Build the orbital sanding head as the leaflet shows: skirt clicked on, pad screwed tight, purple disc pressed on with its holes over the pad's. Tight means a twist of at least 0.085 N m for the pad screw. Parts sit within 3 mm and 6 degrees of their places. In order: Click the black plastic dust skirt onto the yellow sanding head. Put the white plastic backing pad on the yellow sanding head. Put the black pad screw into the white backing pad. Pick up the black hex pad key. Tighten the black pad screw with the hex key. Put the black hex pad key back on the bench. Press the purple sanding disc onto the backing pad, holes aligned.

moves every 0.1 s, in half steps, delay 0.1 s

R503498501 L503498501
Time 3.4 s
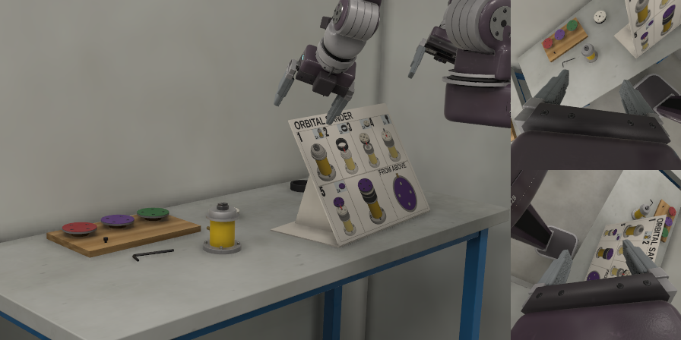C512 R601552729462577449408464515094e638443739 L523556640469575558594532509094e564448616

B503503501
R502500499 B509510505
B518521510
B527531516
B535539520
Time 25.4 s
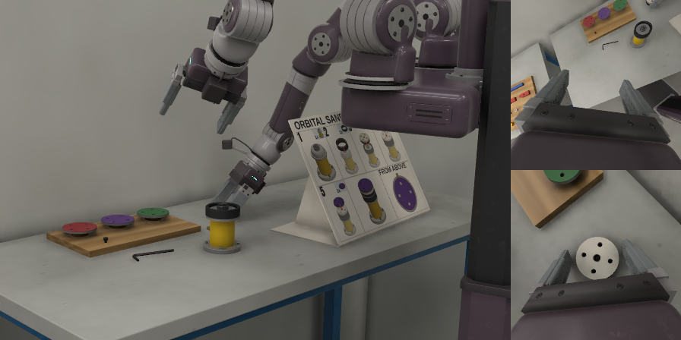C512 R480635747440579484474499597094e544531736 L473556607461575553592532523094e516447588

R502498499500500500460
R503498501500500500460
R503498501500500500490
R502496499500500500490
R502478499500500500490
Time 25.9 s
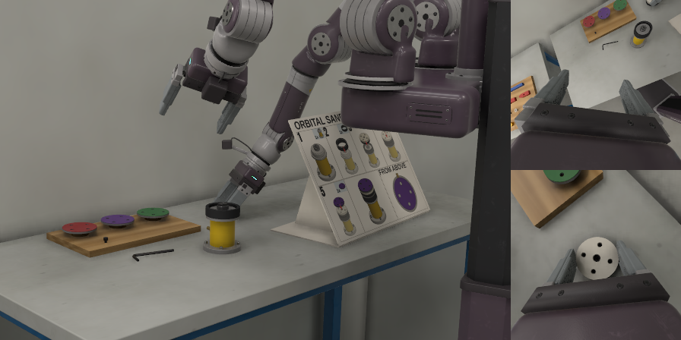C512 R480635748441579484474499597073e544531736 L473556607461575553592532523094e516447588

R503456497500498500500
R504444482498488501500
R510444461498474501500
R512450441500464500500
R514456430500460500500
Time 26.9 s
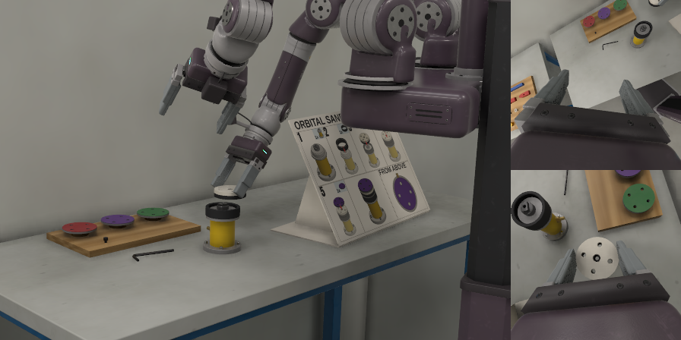C512 R485615723454579459433499574073e542511730 L473556607461575553592532523094e516447588

R520470422498460501500
R520472428497462499500
R517476437497466499500
R513482451500472500500
R511486463500480500500
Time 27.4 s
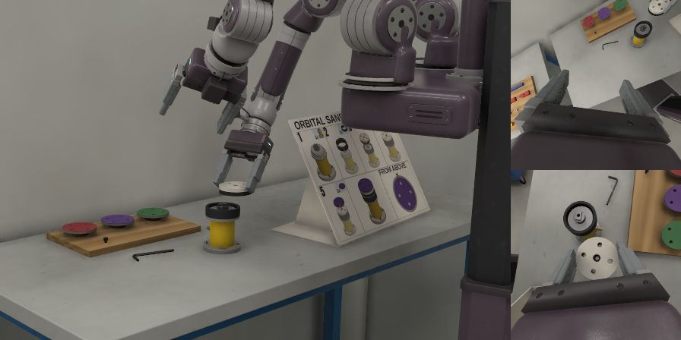C512 R489609704470579446413500549073e539504723 L473556607461575553592532523094e516448588

R508488474
R508490480498496501500
R507494489
R504496494
hold
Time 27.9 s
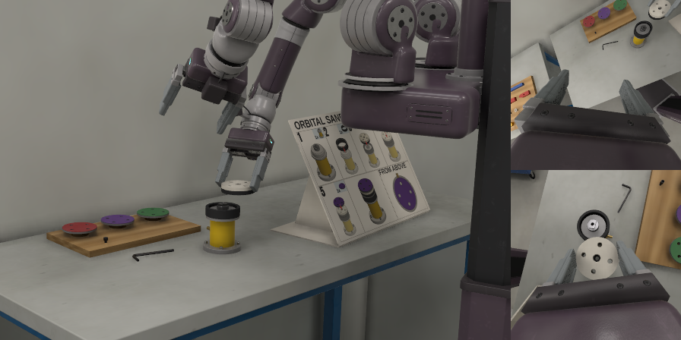C512 R491607699474579444410500543073e538502720 L473556606461575553592532523094e516448588

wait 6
R503498503
hold
hold
hold
R490498478
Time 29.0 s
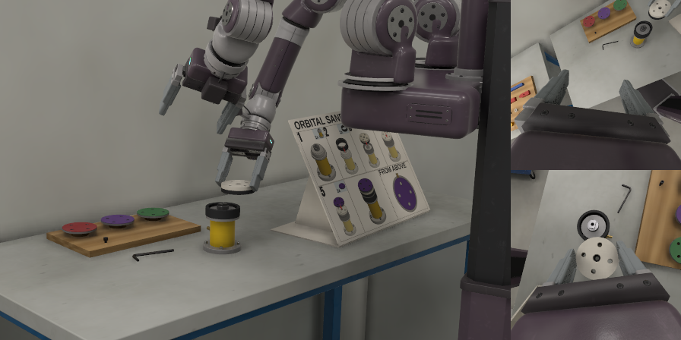C512 R491607699474579444410500543073e538502720 L473556607461575553592532523094e516448588

R481498456
R478498446500502500500
R479498450
R482498460
R487498468
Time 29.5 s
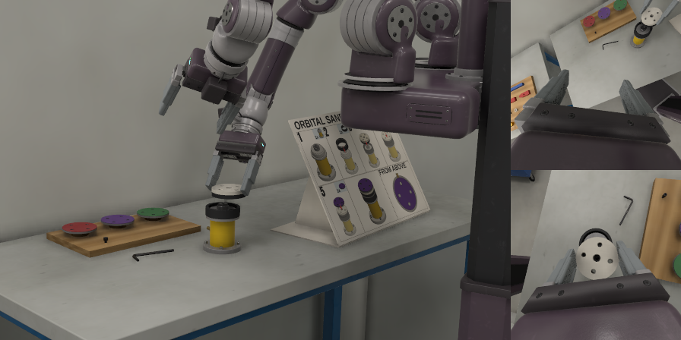C512 R485607688474579445410500543073e536502713 L473556606461575553592532523094e516448588

R492496477
R494498483500502500500
R496502489
R498508494
R501514497
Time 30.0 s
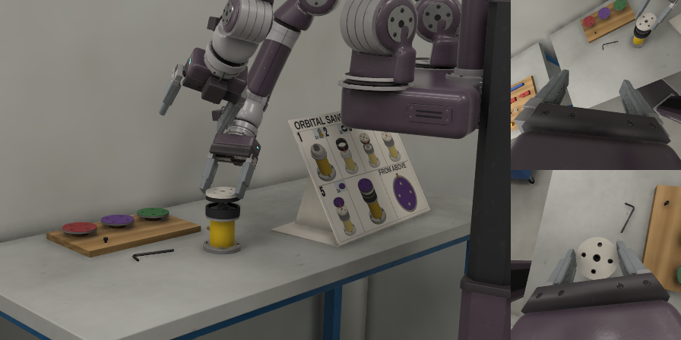C512 R483608683473579445410501544073e534503709 L473556606461575553592532523094e516447589

R504518499
R504512501
R505506503
hold
hold
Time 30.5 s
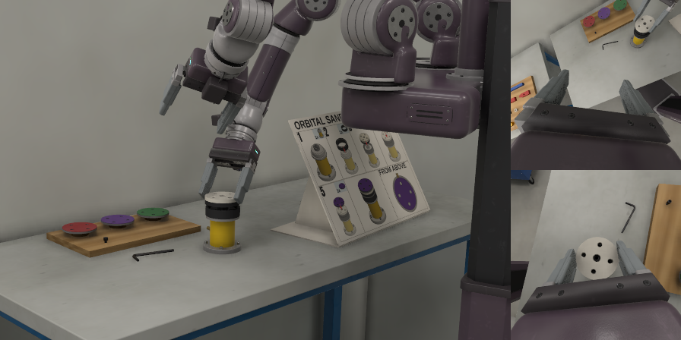C512 R483610682473578444410500544073e533506709 L473556606461575553592532523094e516448588

hold
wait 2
R503506503502496499500
R501506504502494499500
R501506502503502501500
R500504500501510502500
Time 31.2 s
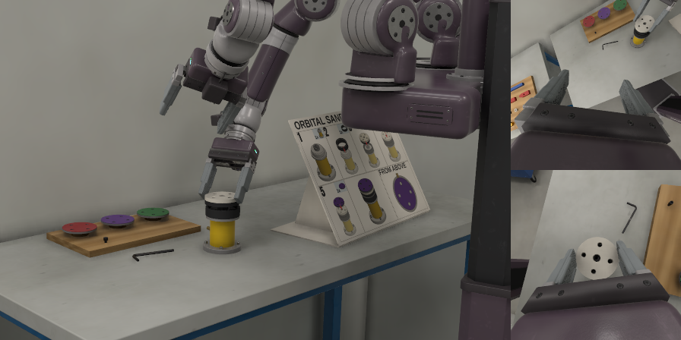C512 R483610683474578444409501542073e533506710 L474556606461575553592532523094e516448589

R503506497500504500500
R505506496502492499500
R507506496500498500500
R508506497500508500500
R509506501
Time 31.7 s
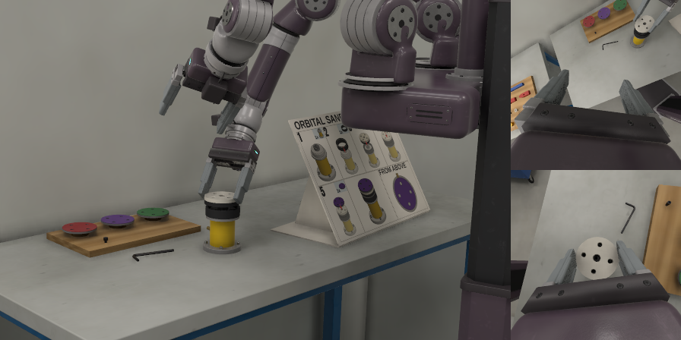C512 R482610682472578445411500545073e533506709 L473556607461575553592532523094e516448588

R509506503501496497500
R509506501499484498500
R506508500500482500500
R502506499500506500500
R501506502502528499500
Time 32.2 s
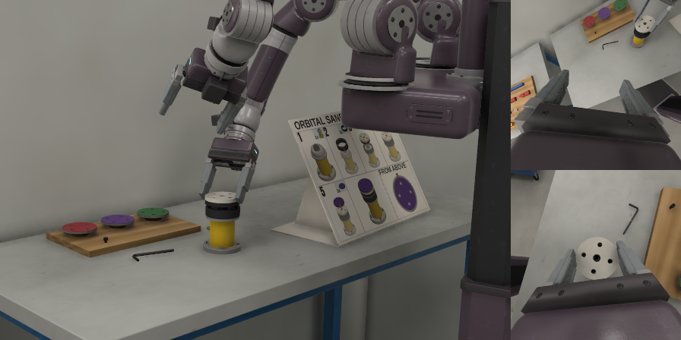C512 R483610682476578443408500539073e533506710 L473556606461575553592532523094e516448588

R503506501502516499500
R506506498502494499500
R506506498500488500500
hold
hold
